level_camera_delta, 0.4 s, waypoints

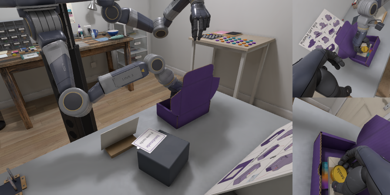R 132 434 670, 2 100 0, 100 -2 10, 40, tips 15 20 124, 21 75 125, 4 75 125, -12 68 121, -27 71 109. L 217 192 884, 1 100 -6, -1 6 100, 50, tips 15 -14 125, 23 -79 126, 6 -79 125, -10 -40 66, -22 -39 60. Base. Camera 473, -2 50 87, 100 5 0

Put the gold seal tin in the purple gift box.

R500500500500500500510t500495500i500505500m500506500r500506500l500506500 L500500500500500500499t500500500i500500500m500500501r500500500l500500500 B500500500
